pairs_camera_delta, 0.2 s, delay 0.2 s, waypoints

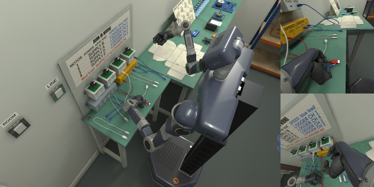R 115 -348 1298, -55 83 -3, -67 -43 60, 6, tips 17 32 106, 18 63 108, 6 43 74, -10 40 66, -21 39 60. L 25 82 1424, 45 47 76, 4 84 -54, 6, tips 17 -32 107, 18 -62 108, 6 -43 75, -10 -40 67, -22 -39 59. Base. Camera 1216, 2 -59 -81

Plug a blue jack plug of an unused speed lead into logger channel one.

R: position x=+0 y=-1 z=+1 rotation rx=+0.1 ry=+0.3 rz=-0.4 grip=+1 thumb thumb_x=-1 thumb_y=+1 thumb_z=+0 index index_x=-1 index_y=-1 index_z=+1 middle middle_x=+0 middle_y=+0 middle_z=+0 ring ring_x=+0 ring_y=+0 ring_z=+0 little little_x=+0 little_y=+0 little_z=+0 | L: position x=-1 y=+2 z=+6 rotation rx=+0.0 ry=-0.1 rz=-0.1 grip=-1 thumb thumb_x=+0 thumb_y=+0 thumb_z=+0 index index_x=+0 index_y=+0 index_z=+0 middle middle_x=+0 middle_y=+0 middle_z=+0 ring ring_x=+0 ring_y=+0 ring_z=-1 little little_x=+1 little_y=+1 little_z=+0 | base forward=+0 left=-1 turn_left=+0.0
